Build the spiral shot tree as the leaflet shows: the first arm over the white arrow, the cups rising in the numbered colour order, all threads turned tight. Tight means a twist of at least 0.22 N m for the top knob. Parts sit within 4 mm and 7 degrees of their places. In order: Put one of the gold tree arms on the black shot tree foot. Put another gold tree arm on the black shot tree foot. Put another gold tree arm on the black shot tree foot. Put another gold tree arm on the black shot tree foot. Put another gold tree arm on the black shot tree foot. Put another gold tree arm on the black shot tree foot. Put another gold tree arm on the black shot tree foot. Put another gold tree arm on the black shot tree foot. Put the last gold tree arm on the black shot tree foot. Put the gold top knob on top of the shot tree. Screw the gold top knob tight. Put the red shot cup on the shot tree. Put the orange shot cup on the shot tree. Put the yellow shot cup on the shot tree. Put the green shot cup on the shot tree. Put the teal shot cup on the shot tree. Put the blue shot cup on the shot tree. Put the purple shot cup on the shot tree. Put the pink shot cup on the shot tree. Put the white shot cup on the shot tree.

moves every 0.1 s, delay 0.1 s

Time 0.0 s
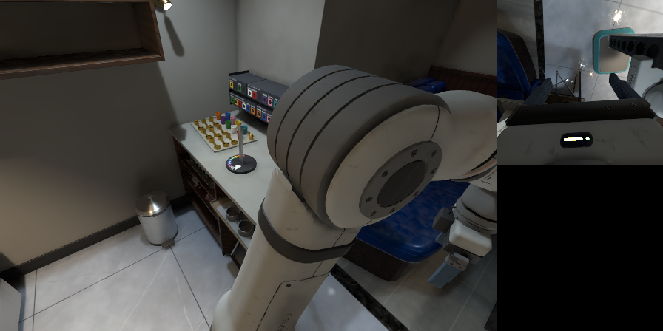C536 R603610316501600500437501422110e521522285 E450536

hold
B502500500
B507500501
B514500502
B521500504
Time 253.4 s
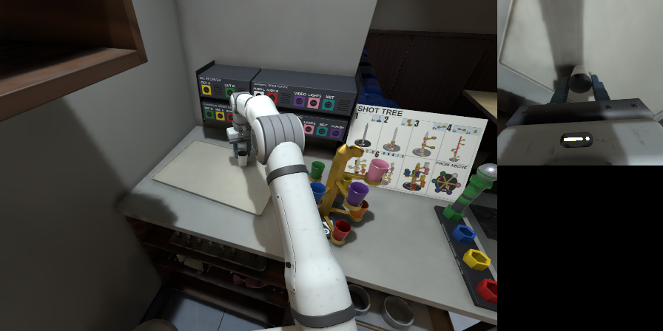C540 R497635435500600501405500469042e518561345 E494539

R522453491500505500500
R534454487500507500500
R541457483500509500500
R545460480500510500500
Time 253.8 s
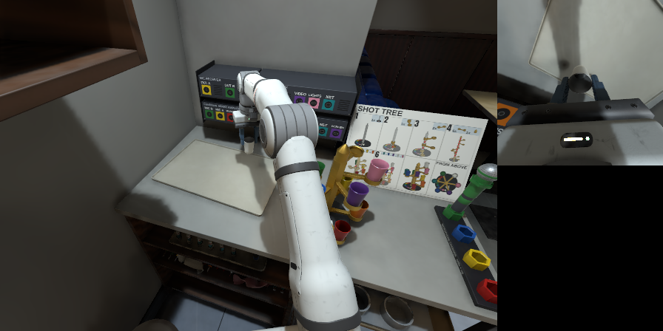C540 R505618432500600501403500476042e523553341 E494539

R547462479500510500500
R548464479499510500500
R548465479499510500500
R548465478500510499500
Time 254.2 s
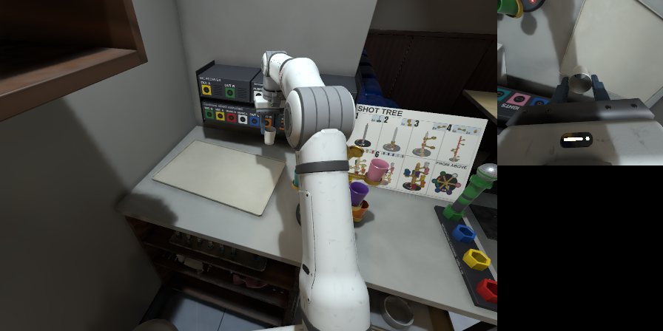C540 R524602423500600501401500490042e532542331 E494539

R548465477500510499500
R548466476500510500500
R548467476500510500500
R549468474499511500500
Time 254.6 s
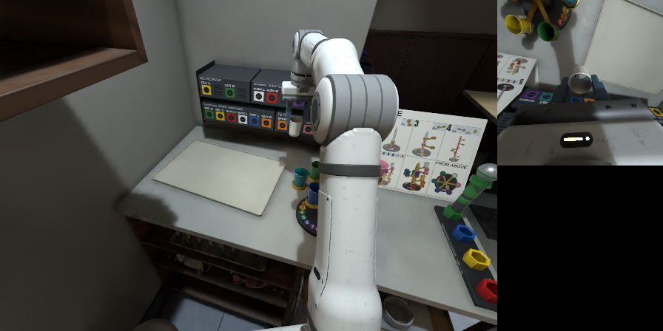C540 R547587413500600501400500506042e541533319 E494539

R549470473499511500500
R550475471500511499500
R549479468500511499500
R546487466500512500500
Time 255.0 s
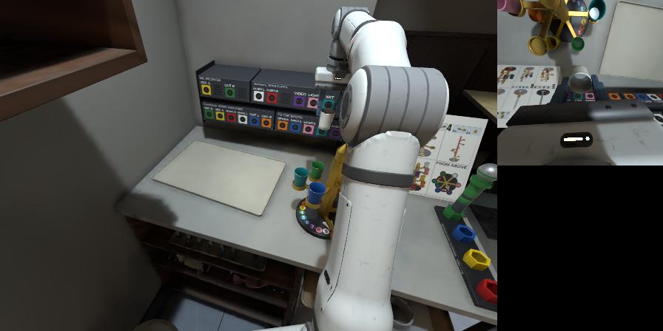C540 R567575401500600501402500522042e548529310 E494539

R541496467499511500500
R529506471499508499500
R517511477500506499500
R506514485
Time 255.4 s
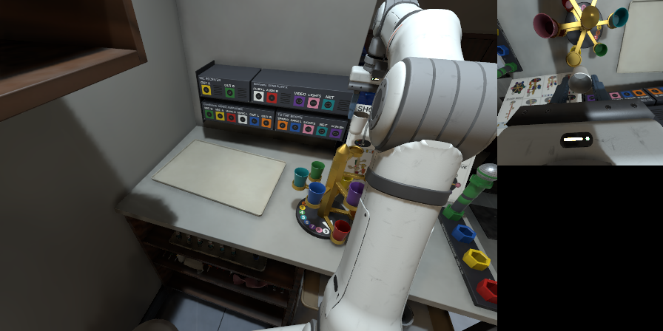C540 R582575388500600501406500535042e550525301 E494539

R501512491
R498507496
hold
hold
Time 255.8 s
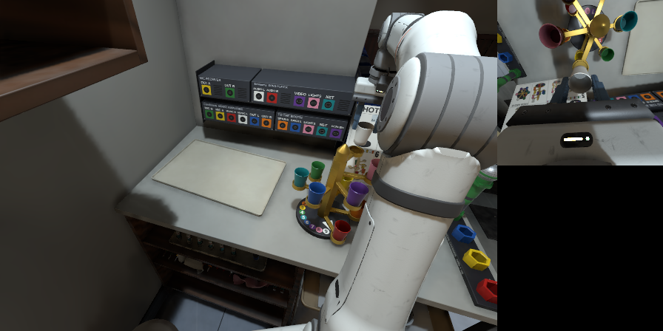C540 R583579385500600501407500537042e549524298 E494539

hold
R500503501
R500507501
R500511501
R500514500499501500500
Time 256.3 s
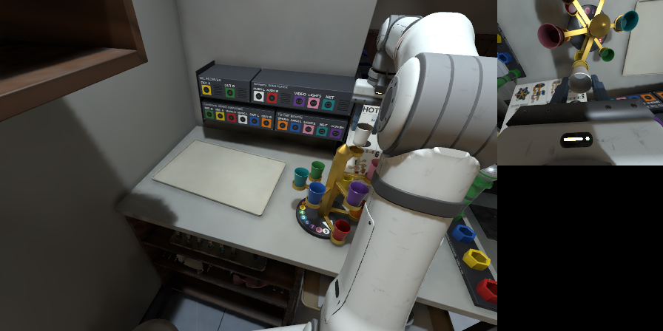C540 R583581385501600501407500537042e549524299 E494539

R500515500
R500513500500500500500
R500509500
R500505499
